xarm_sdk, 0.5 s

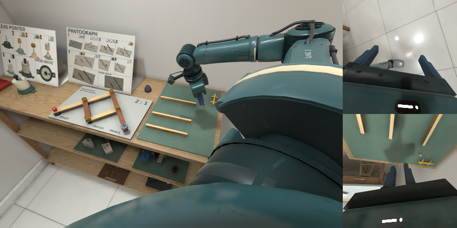R 331 -524 973, -22 -25 -94, 77 -64 0, 22. L 200 254 547, -31 47 -82, 92 -6 -38, 110. Base. Head -48 46. Camera 82 -60 1425, 46 -52 -72, -75 -66 0
right.set_servo_cartesian([330.8, -524.2, 972.8, -179.8, 19.5, 50.1])
right.set_gripper_position(169)
left.set_servo_cartesian([200.2, 254.4, 547.2, -154.9, -24.7, 75.0])
left.set_gripper_position(850)
base.move(0.0, 0.0, 0.0)
head.move(-48.5, 46.4)

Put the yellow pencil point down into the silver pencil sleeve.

right.set_servo_cartesian([317.8, -615.2, 939.7, -180.1, 25.8, 87.7])
base.move(0.1, 0.0, 0.0)
